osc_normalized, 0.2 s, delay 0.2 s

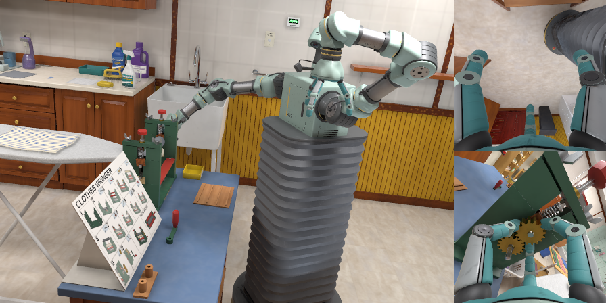R 572 -340 189, 46 89 -2, 83 -42 37, 37, tips 0 -25 145, 23 12 144, -24 13 144. L 272 409 528, 0 0 -100, 0 -100 0, 142, tips 0 82 147, 71 -41 147, -71 -41 147. Base. Camera 1044 1488 840, -37 -86 -35, -93 37 9

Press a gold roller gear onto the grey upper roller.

[-0.002, -0.001, 0.001, 0.000, 0.000, 0.000, 0.67, 0.000, -0.133, 0.081, 0.157, 0.076, 0.123, -0.155, 0.085, 0.128, 0.000, 0.000, 0.000, 0.000, 0.000, 0.000, -1.00, 0.000, 0.000, 0.000, 0.000, 0.000, 0.000, 0.000, 0.000, 0.000, -0.001, -0.002, -0.002]
